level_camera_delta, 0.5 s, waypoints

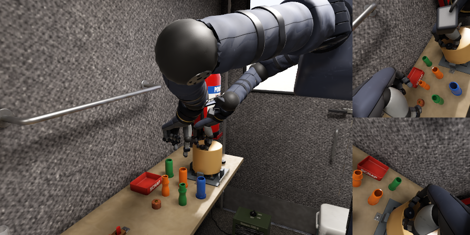R 101 393 957, 0 100 0, -79 0 61, 15, tips 16 26 124, 16 67 125, 6 43 68, -10 40 60, -22 40 54. L 8 328 769, 0 100 0, 52 0 -86, 29, tips 15 -17 124, 15 -77 125, 6 -44 74, -10 -40 66, -21 -39 60. Base. Camera 1305, 0 27 96, 100 2 0

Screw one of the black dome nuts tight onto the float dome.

R501501499499380500501t500499500i500500500m500500503r500500503l501500502 L500500501500500500501t500500500i500500500m500500500r500500500l500500500 B500500500
